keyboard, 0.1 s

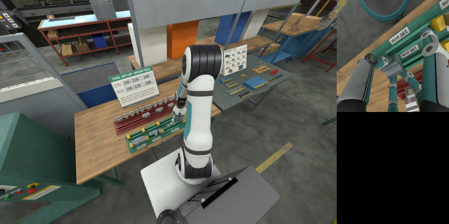R 89 766 536, 1 100 0, -48 0 88, 26, tips 0 -22 146, 90 -29 145, 11 17 145, -11 17 145, -96 -31 142. Camera 877, 0 79 61, 100 0 0

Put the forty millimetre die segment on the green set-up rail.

> f11 x15
